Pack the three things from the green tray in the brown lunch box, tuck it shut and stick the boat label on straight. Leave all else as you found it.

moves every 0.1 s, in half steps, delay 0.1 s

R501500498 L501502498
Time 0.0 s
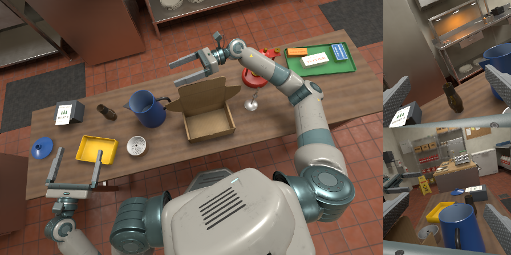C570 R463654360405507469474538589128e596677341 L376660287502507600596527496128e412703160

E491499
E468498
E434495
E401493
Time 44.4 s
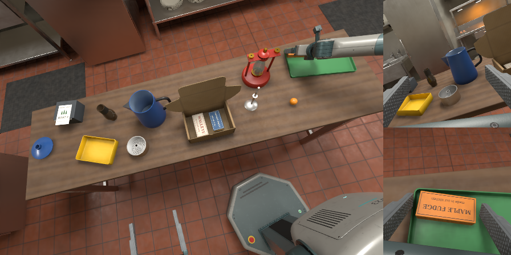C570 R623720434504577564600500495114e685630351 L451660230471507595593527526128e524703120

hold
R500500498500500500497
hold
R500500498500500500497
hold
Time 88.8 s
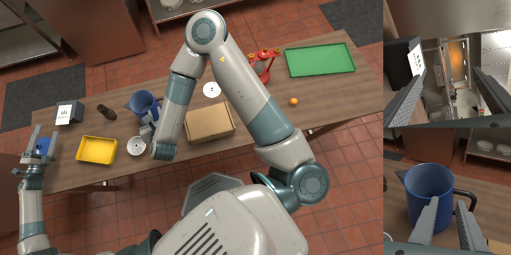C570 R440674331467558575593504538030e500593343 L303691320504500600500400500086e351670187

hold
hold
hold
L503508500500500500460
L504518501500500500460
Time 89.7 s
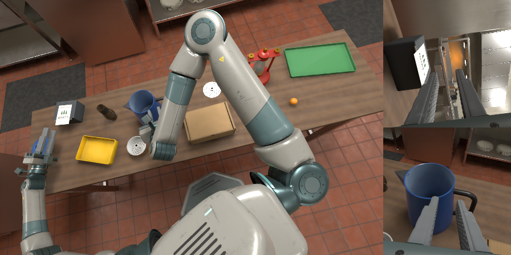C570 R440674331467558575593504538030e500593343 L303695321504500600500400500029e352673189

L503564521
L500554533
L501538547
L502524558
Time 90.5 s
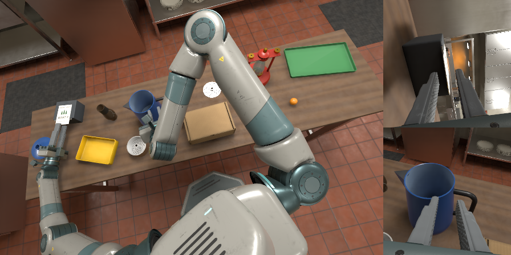C570 R440674331467558575593504538030e500593343 L303709332503500600500400500029e356682207

L502500515
hold
hold
hold
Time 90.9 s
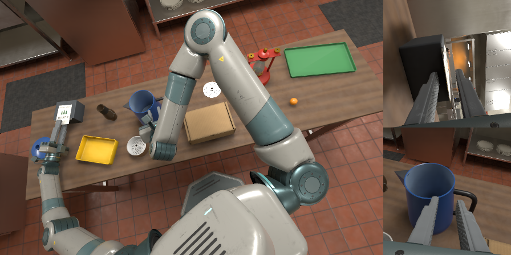C570 R440674331467558575593504538030e500593343 L303709337503500600500400500029e356682211

L503498500500500500470
hold
hold
hold
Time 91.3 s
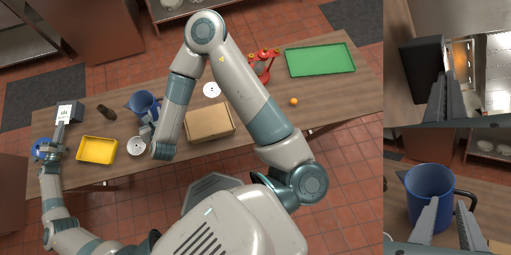C570 R440674331467558575593504538030e500593343 L303709337503500600500400500000e356682211

hold
L503496500494498500500
L503492500490498499500
L503486503482498500500
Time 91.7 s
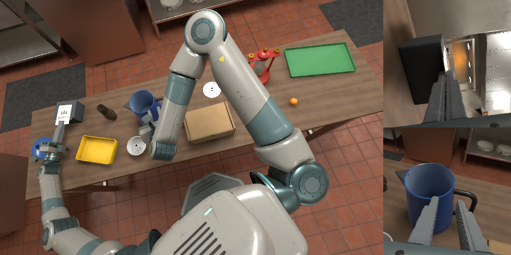C570 R440674331467558575593504538030e500593343 L303709337503501600500400501000e356681211

L503478503477498498500
L503470505473498497500
L502460507474500499500
L503452505480500498500
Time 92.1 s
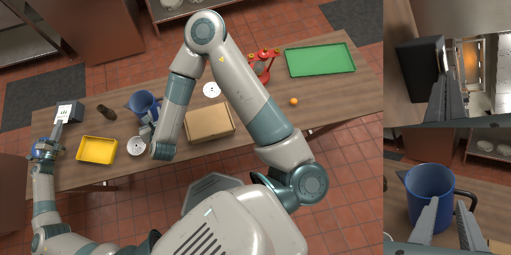C570 R440674331467558575593504538030e500593343 L303706337502512599499401512000e352674206

L501442501492500500500
L503430497506500500500
L502422491517500502500
L504414490523500502500
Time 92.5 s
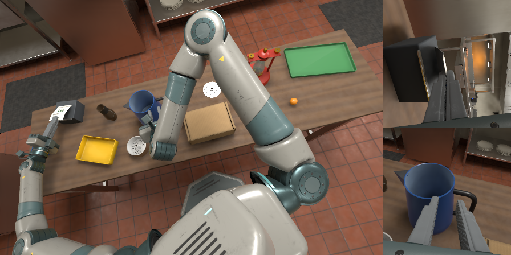C570 R440674331467558575593504538030e500593343 L303698338502519598499402519000e348665203

L504414490520500502500
L504412493514500502500
L503412497
L504414498
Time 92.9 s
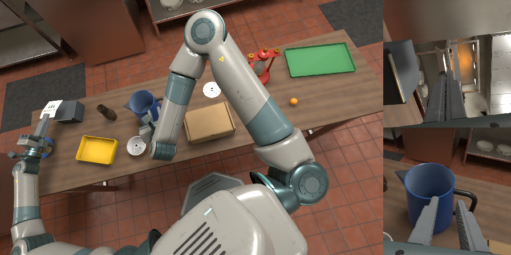C570 R440674331467558575593504538030e500593343 L303684337502508600499400508000e348664199

L504416498
L503422497
L504428498
L501440499
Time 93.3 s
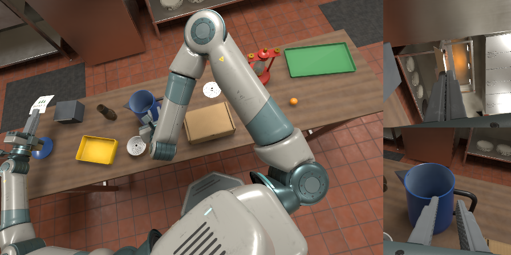C570 R440674331467558575593504538030e500593343 L303672337502507600500400507000e346657197

L503454500
L503472500
hold
hold
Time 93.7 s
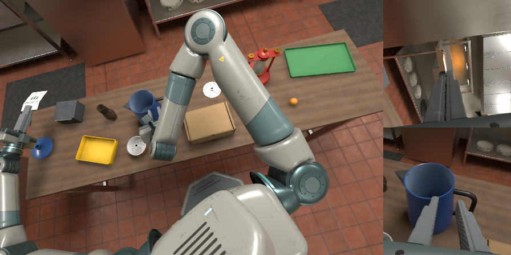C570 R440674331467558575593504538030e500593343 L303662337502507600500400507000e344652196

hold
hold
B499498500
B495492501
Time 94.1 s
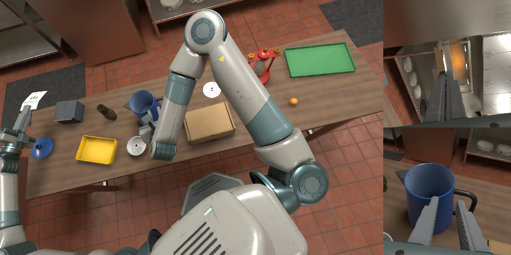C570 R440674331467558575593504538030e500593343 L303662337502507600500400507000e344652196

B489484502
B483475502
B478467502
L507496498 B474460503
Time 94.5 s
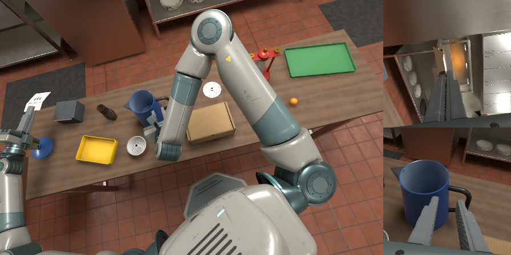C570 R446674330467558575592504538030e507593342 L309662335501507600499400507000e352652194

B470454504
B467449505
B464445505
B462443505
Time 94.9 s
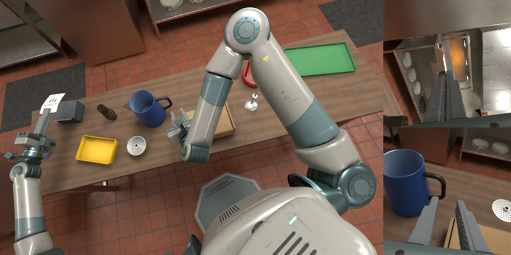C570 R468674328466558574592504539030e528593341 L331662331500507600499400507000e374652191

B462442505
B462442505
B463443505
B465446505
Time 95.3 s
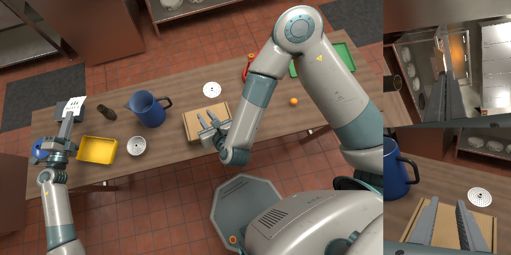C570 R496674325465558574591504540030e555593339 L359662326499507600499400507000e404652187

B468451505
B471456504
B474462503
B479469502
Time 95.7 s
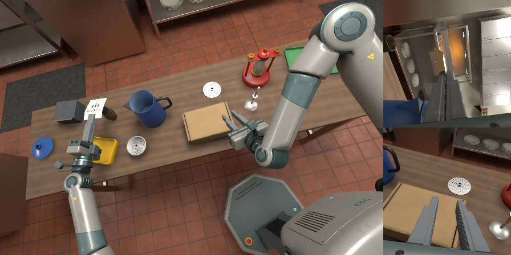C570 R520674323464558573591504542030e579593337 L383661322497507600499400507000e430652184

B485477502
B491486501
B496494501
hold
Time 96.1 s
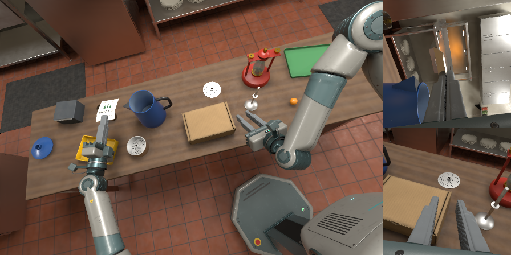C570 R532674322463558573591504542030e591593337 L395661321497507600500400507000e442652182

hold
hold
hold
R504500499500500500470 L518498496
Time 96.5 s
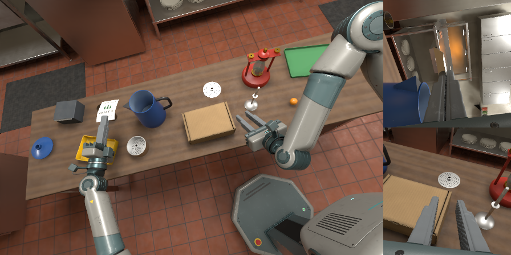C570 R531674322463558573591504542030e591593337 L394662321497507600499400507000e443652182

L535500493
L565502488500498500500
L593502485
L619502485500496500500
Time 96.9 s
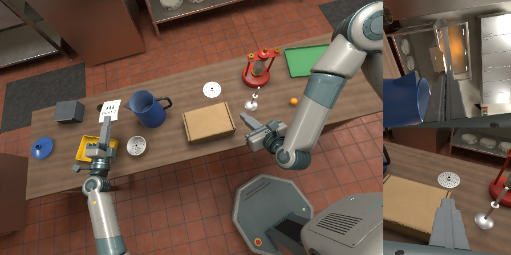C570 R532674322463558573591504542000e591593337 L399662320496507600499400507000e443652179

L636502488500496500500
L643504492500496500500
L646504497
L647506502500498500500
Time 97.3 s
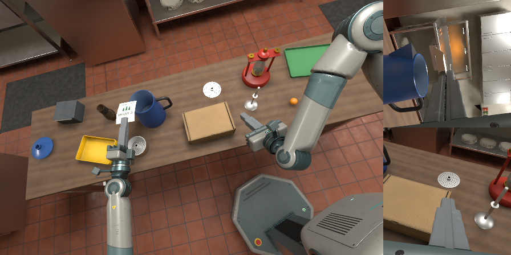C570 R532674321463558573591504542000e591593337 L418662318493507600499400507000e444651169

L646510506500498500500
L646514509500496500500
R501502501 L644518510
R492502506499494499500 L644522510500496500500
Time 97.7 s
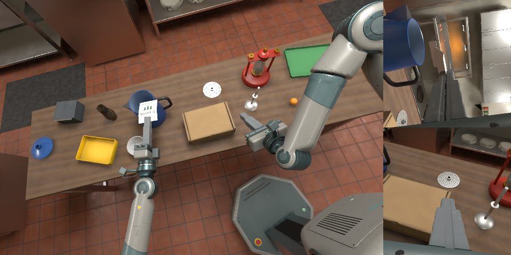C570 R532674321464558573591504542000e591593337 L441664318491507599499400507000e445651167

R482500513496486499500 L643528509
R463498523493474496500 L642536510500496500500
R449498531490464493500 L640542509
R438502534490458490500e574488539 L637550509500496500500
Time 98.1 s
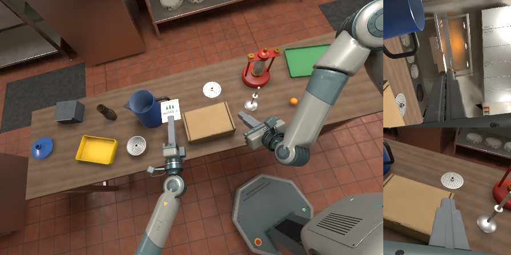C570 R529674323460560570588504547000e594592339 L463668320489507599499400507000e445657173

R434504536490456490500e574492536 L633558505
R432508534490456490500e567496532 L626566500500496500500
R435510534490456490500e558506529 L617576498
R435514534491454489500e548506525 L598582498501496501500
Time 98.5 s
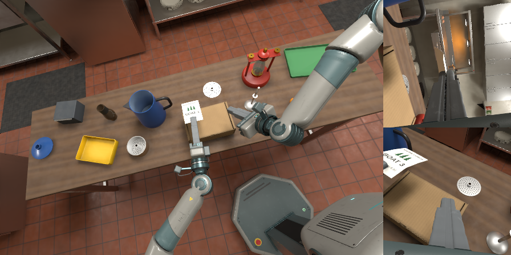C570 R518675329449566556575502566000e605591344 L485677321487507599498400507000e449670183

R435516532491454489500e537506520 L578584498
R437520530493454487500e524506513 L549572498
R435522529493456487500e511502506 L528556497500498500500
R437524527493456487500 L513534498
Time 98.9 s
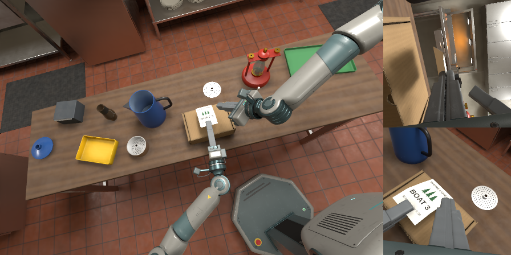C570 R508677335443572539557501582000e612592348 L498689321485507599499400507000e456685188

R435524526494456486500
R441530523496456487500
R448534519497458489500
R463536512497466492500e473516493
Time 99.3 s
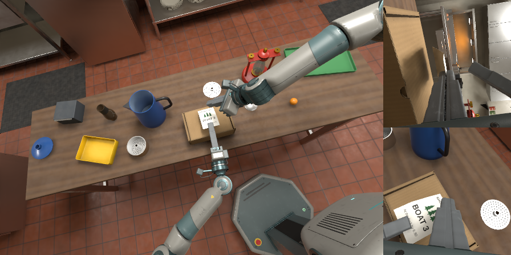C570 R497682339442578522535500594000e610592347 L500693321484507599499400507000e458688188

R479532507500476494500
R490522501
hold
hold
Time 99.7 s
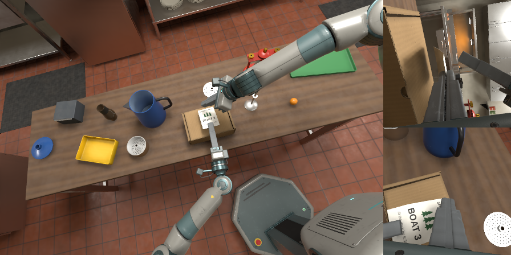C570 R492687341442581512520500598000e606594346 L500694321485507599499400507000e457688188

hold
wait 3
R503500497 L500502497
hold
hold
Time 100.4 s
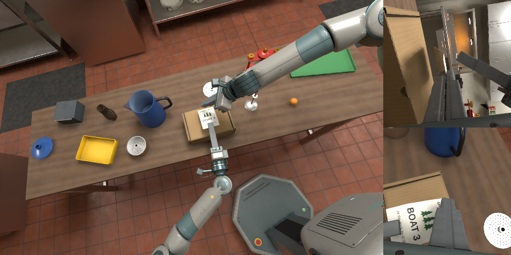C570 R492687341442581512519500598000e606595346 L500694321485507599499400507000e457688188

hold
R501508499 L501506499
R501516499 L501514499
R501530499 L501524499
R503540500 L503530500
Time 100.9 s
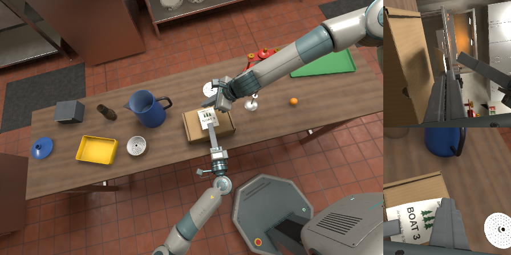C570 R492688341442581512519500598000e605595346 L499694320485507599499400507000e458688187

R503548500 L503534500e508510497
R504554499 L503536500
R501554499 L501532499
R501554499e492536506 L501526499
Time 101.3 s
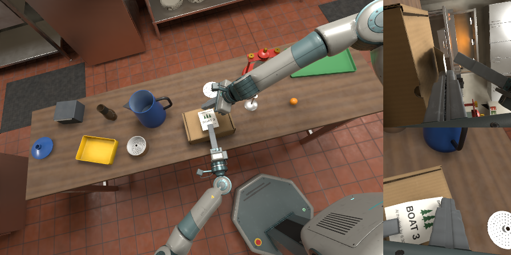C570 R492695341442581512520500598000e604600347 L499699321485507599499400507000e459690187

R501546499e489532503
R501540499e492528503 L501506501
R501530499e493520501 L501502501
R501522499 L501500504
